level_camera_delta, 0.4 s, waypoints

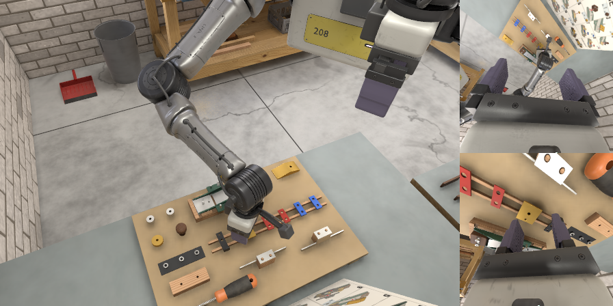R 38 721 375, -1 100 1, -41 0 -91, 52. L 210 275 360, 0 100 0, -53 -1 -85, 94. Base. Camera 808, 0 76 65, 100 0 0

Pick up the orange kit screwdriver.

R471508392499422500500 L500500500 B500500500
